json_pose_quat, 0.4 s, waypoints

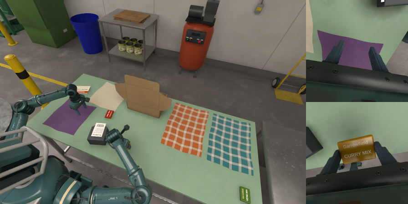R 382 -284 969, 26 0 -97, 0 -100 0, 79. L 510 126 977, 0 0 -100, -100 1 0, 60. Base. Camera 29 -599 1857, 64 23 -74, 36 -93 2
{"right": {"position": [0.382, -0.284, 0.969], "rotation": [0.002, -0.991, 0.000, -0.132], "gripper": 0.079}, "left": {"position": [0.510, 0.126, 0.977], "rotation": [0.001, -0.705, 0.709, -0.001], "gripper": 0.060}, "base": [0.000, 0.000, 0.000]}

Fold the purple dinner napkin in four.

{"right": {"gripper": 0.069}, "base": [0.000, 0.068, 0.000]}
